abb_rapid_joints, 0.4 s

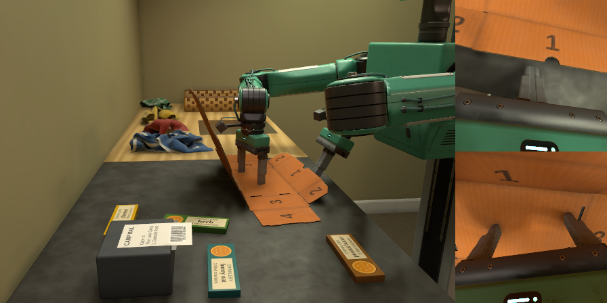R joints 81 23 -87 101 82 -91 62, 548 -35 15, 1 0 -100, 26 -97 0, 100. L joints 90 16 -103 138 57 -96 124, 373 21 26, 46 -1 -89, -1 -100 1, 0. Torso joints 515. Base. Camera 824 958 382, -20 -94 -28, -98 20 0
T_ROB_R: MoveAbsJ [81.3,23.5,-86.8,100.7,81.5,-90.9,62.0], vmax, fine, tool0;
T_ROB_R: g_MoveTo 100.0;
T_ROB_L: MoveAbsJ [89.8,15.9,-102.8,138.5,57.1,-96.3,123.5], vmax, fine, tool0;
T_ROB_L: g_MoveTo 0.0;
Set_torso [515.0];
Set_base [0.0,0.0,0.0];

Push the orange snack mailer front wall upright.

T_ROB_R: MoveAbsJ [80.3,23.6,-87.3,100.2,80.9,-89.8,61.4], vmax, fine, tool0;
T_ROB_L: MoveAbsJ [90.6,28.5,-99.0,136.7,58.5,-82.0,109.9], vmax, fine, tool0;
Set_base [-0.1,0.0,0.0];
